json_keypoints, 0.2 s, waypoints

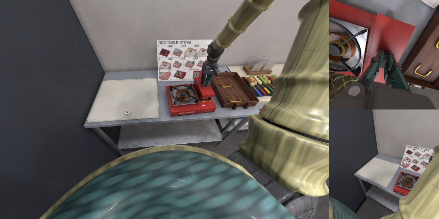R 635 -485 145, 0 -4 -100, -17 -99 4, 14. Head -17 53. Camera 121 -24 654, 58 -18 -80, -30 -95 0
{"arm": {"points": [634.9, -480.8, 264.6, 638.1, -468.7, 144.1, 632.5, -501.8, 145.3]}, "head": [-0.303, 0.920]}

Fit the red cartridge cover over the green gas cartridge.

{"arm": {"points": [635.9, -471.8, 249.9, 637.1, -472.7, 129.4, 633.7, -492.3, 131.2]}}
